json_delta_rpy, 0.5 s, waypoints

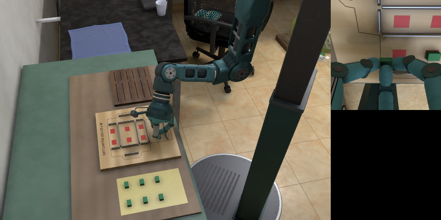R 261 262 64, 0 1 -100, 16 -99 -1, 10, tips 0 -18 152, 16 9 152, 3 -2 142. Base. Camera -134 980 1016, 33 -62 -71, -89 -46 0

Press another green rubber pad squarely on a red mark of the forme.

{"arm": {"position": {"x": 15.7, "y": -17.1, "z": -12.8}, "rotation": {"roll": -0.4, "pitch": -0.2, "yaw": 0.0}, "grip": 0.00, "thumb": {"thumb_x": 0.0, "thumb_y": 5.7, "thumb_z": -2.6}, "index": {"index_x": -8.5, "index_y": -4.7, "index_z": -4.2}, "middle": {"middle_x": -0.8, "middle_y": 1.0, "middle_z": 1.0}}}
